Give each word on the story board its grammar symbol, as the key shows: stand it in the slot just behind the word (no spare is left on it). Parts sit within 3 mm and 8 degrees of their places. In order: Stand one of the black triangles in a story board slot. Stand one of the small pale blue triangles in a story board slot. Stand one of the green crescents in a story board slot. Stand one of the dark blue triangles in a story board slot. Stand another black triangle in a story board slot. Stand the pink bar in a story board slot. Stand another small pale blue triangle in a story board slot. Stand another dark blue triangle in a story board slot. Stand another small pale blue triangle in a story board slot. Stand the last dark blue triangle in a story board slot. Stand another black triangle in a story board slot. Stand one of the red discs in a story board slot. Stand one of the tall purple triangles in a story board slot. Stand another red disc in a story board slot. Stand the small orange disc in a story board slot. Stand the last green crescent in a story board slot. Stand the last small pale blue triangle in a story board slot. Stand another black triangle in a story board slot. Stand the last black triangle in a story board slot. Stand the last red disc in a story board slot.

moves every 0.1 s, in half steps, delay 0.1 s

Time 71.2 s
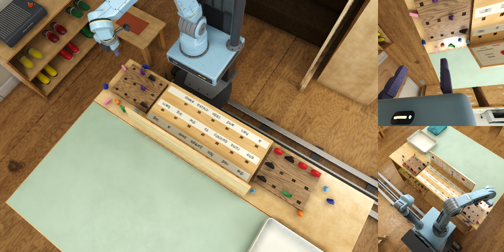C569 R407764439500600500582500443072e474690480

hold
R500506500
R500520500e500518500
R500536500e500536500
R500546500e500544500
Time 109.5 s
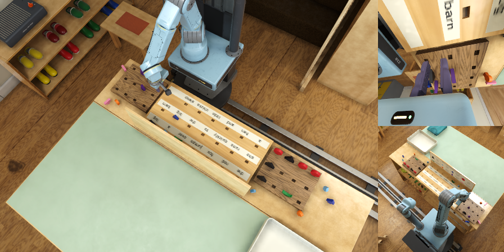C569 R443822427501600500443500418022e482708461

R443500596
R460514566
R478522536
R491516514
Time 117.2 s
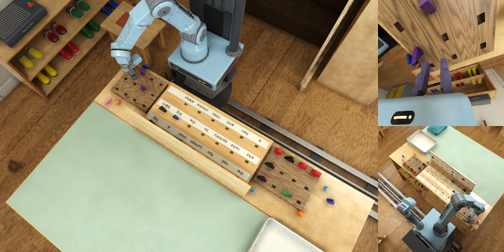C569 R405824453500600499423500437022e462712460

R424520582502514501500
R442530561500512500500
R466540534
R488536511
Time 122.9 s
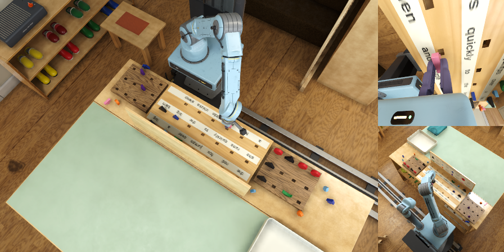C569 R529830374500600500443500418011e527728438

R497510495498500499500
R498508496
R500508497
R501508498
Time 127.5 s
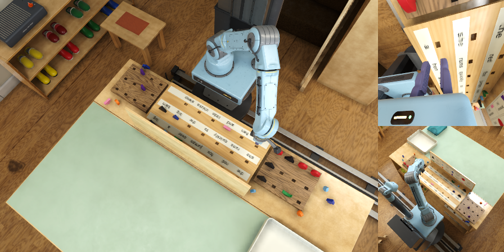C569 R565820347501600499442499418022e559724418

B501568499
B500566499
B499565499
B500561499
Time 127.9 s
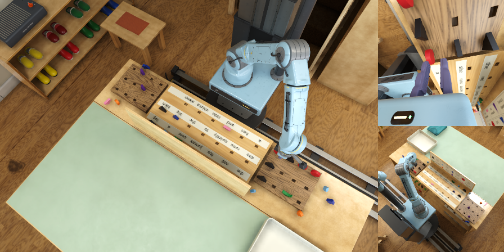C569 R588820330501600499442499419022e582724401

B501557499
B500552499
B499546500
B500539500
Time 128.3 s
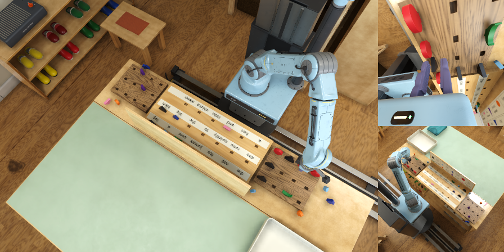C569 R610820315501600499442499419022e607724384

B500531500
B500523499
B500514500
hold
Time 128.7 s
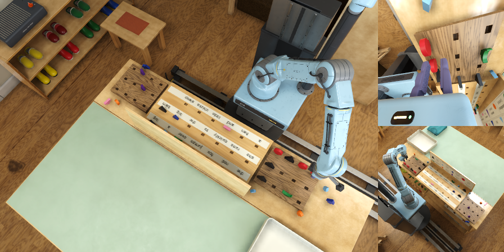C569 R618820308501600499442500419022e616724377

hold
hold
hold
hold
hold
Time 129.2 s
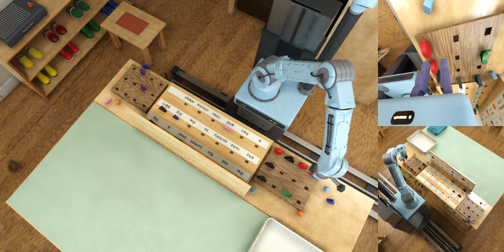C569 R618820309501600499442499419022e616724378

R471504494500488503500
R438508487499474504500
R406510479499462507500
R388512474499452510500
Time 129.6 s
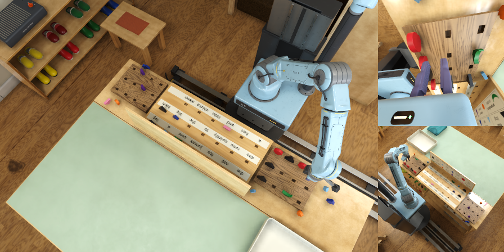C569 R606822306498600498457497410022e610724374

R378514471499450510500
R375514471501448511500
R378514471503448513500
R377514473503448513500
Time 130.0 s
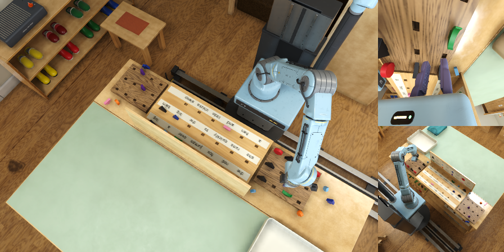C569 R580825300490599497495496400022e597726367

R381514474504450511500
R388516474504454511500
R420522480504468508500
R456528490502482504500
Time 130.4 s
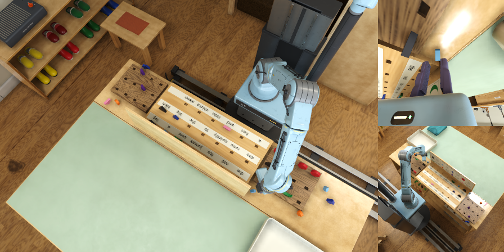C569 R558828296485599495525499403022e586729363

R485520496500492503500
R496508499499498502500
hold
hold
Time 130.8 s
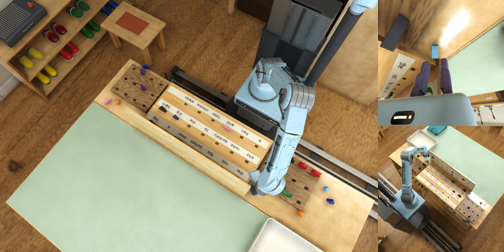C569 R555831295483598495531500405022e583732360

R500502503500520500500
R499504504500538500500
R499510504500542500500
R497514503500536500500
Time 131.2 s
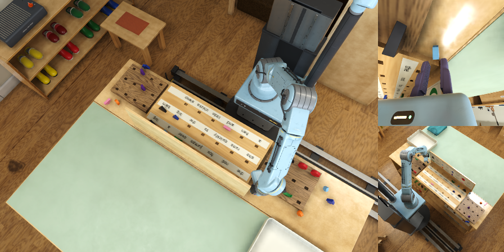C569 R555832295483598498513500401022e585733359

R499524502500522500500
R497530500
R497524503
R501514506500500500478
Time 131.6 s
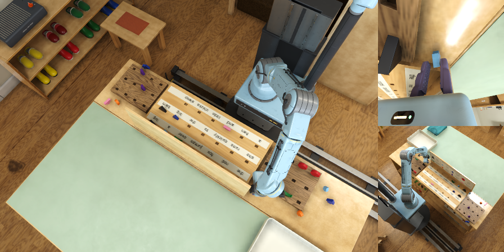C569 R554837296483598500500500400022e587736356

hold
hold
hold
R500500500
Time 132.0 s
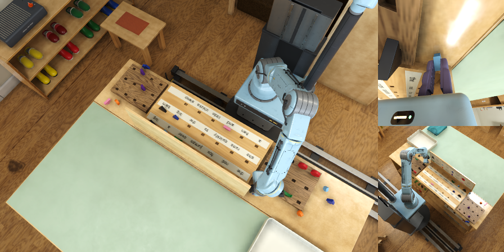C569 R554838296483598500500500400012e587737356

hold
R500496500
R500474500
R502452504500502500500
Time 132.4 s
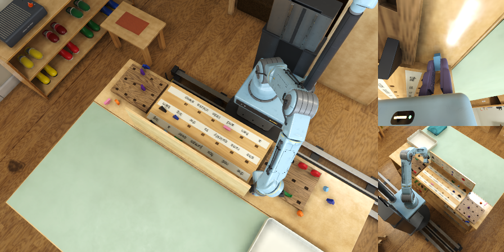C569 R554837296483598500500500400011e587737356

R515448526497514500500
R524458549496530502500
R492472559492546504500
R448488556489556504500
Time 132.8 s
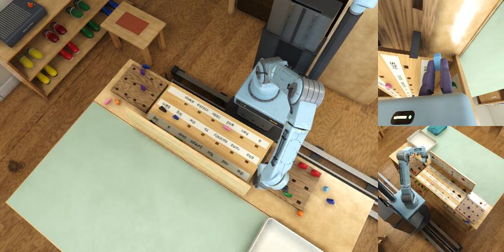C569 R556827305481598500479496402011e591727365

R418494549490556502500
R413496539492550504500
R431510526493534502500
R462522515496520502500
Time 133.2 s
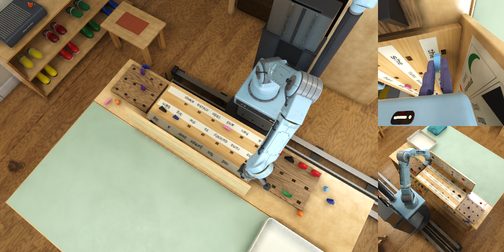C569 R541826313479598500448489415011e588726367

R482518506
hold
hold
hold
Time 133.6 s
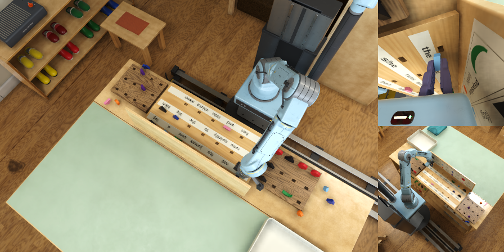C569 R537829314479598500444488418011e586727365

hold
R500502497
R498506496
R497508495
R497508495
R497508495
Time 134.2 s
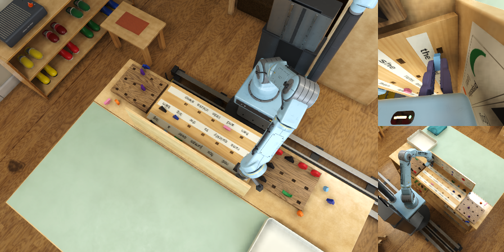C569 R537830313479598500444488418011e586728364

R497508495
R498508496
R500510497
R500510500
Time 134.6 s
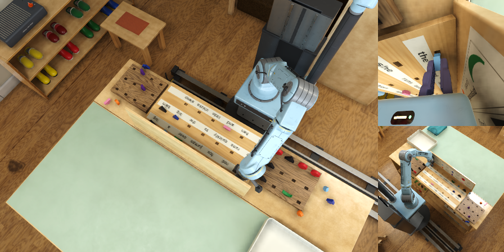C569 R536832312479598500444488418011e585729362

R500510500
R500512500
R500512500
R500512500
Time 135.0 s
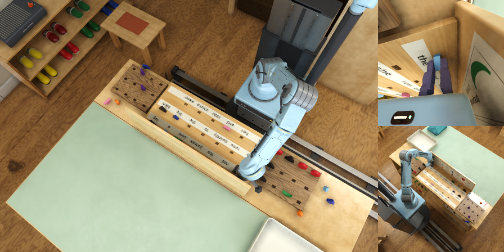C569 R536835312479598500444488418011e585731361

R500510500
R500508500
hold
hold
R500500500
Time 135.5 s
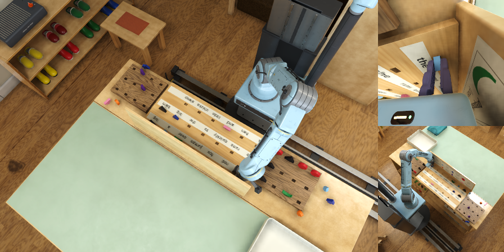C569 R536836312479598500444488418011e585731360

hold
hold
hold
R500500500500500500511
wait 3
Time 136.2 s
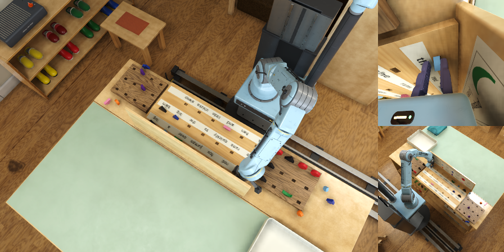C569 R536836312479598500444488418022e585731360

hold
R500500500
R498498499
R497478500
R496452505500500500503
R483448530497490500503
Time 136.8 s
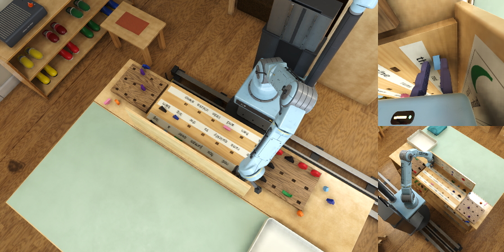C569 R536834312479598501444488418022e585731361

R464464561496480499500
R444482583494472501500
R431494588496466502500
R419500581496466502500
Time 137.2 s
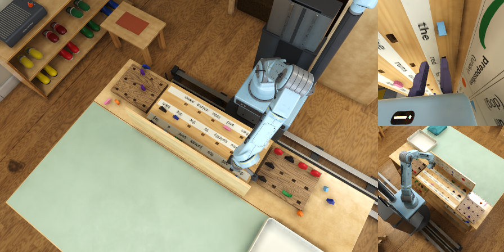C569 R529826323479598495455486412025e579721372

R410500571495468503500
R409498565495470503500e433488540
R410498561496470505500e442494532
R409500559495470506500e439498532
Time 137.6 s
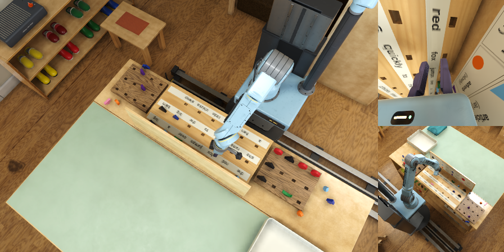C569 R510826340479597486478481404025e563716383

R412500559495470506500e436500535
R414500559495470506500e438502537
R413498557495470506500e438506537
R409500559496470507500e438510537
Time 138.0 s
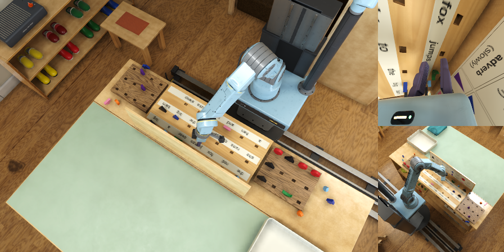C569 R491826353479595478500477403025e549716391

R413500557496470507500e434512544
R413500557495470509500e431514554
R407498561494470510500
R403498563494470510500
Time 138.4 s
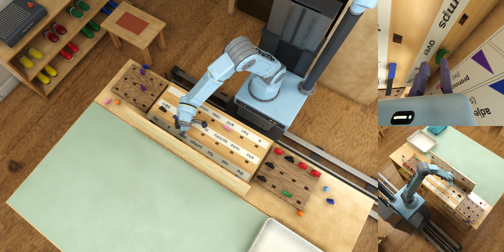C569 R471826366479593470523475406025e535718401

R401500566495470512500
R401500566494468513500
R398498563494468513500
R396498559494470513500
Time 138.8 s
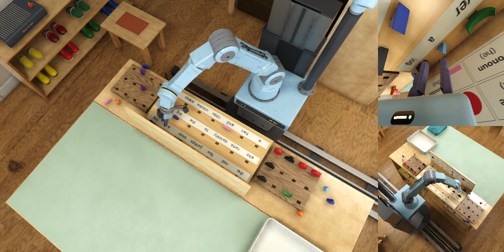C569 R448825382479590461549475417025e516727418

R396500546494470516500
R394500536494472516500
R415510523495480512500
R449522512496488507500
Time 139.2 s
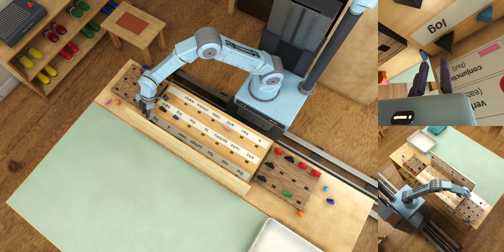C569 R425825392479586453568478430025e503739427

R477520502499494504500
R492510501
hold
hold
